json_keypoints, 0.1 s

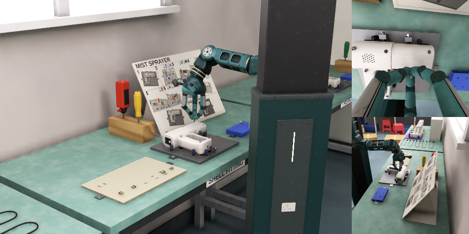R 230 262 108, 1 -1 -100, 32 -95 1, 0, tips 0 -7 152, 7 4 152, -7 4 152. Base. Camera -1553 505 674, 95 -9 -30, -10 -100 0
{"arm": {"points": [229.7, 263.1, 227.8, 227.1, 271.5, 107.7, 233.5, 252.5, 107.9], "thumb": [0.0, -6.9, 152.3], "index": [6.9, 4.0, 151.9], "middle": [-7.4, 4.3, 151.9]}, "base": [0.0, 0.0, 0.000]}

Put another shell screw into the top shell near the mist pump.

{"arm": {"points": [216.2, 310.6, 224.7, 212.6, 320.3, 104.7, 218.9, 301.3, 104.7], "thumb": [0.0, -2.2, 150.1], "index": [0.9, 0.0, 148.2], "middle": [-1.4, 0.3, 148.2]}, "base": [0.1, 0.0, 0.000]}
